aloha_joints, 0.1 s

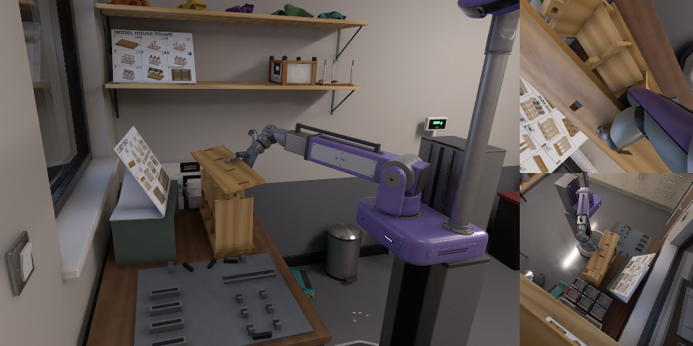R joints 57 94 85 47 -74 99, 555 -451 334, 96 26 -5, -1 -15 -99, 7, tips 15 37 122, 21 59 122, 4 58 123, -13 57 119, -27 56 107. Torso joints 710. Base. Camera 821 924 757, -27 -91 -31, -96 28 3
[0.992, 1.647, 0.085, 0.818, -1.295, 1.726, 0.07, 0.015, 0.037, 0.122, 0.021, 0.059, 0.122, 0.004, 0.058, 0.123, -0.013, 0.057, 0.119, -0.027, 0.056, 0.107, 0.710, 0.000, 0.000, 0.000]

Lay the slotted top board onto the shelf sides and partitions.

[1.044, 1.590, 0.096, 0.942, -1.236, 1.740, 0.01, 0.015, 0.058, 0.112, 0.020, 0.049, 0.119, 0.005, 0.051, 0.119, -0.012, 0.054, 0.119, -0.027, 0.056, 0.108, 0.710, 0.000, 0.000, 0.000]
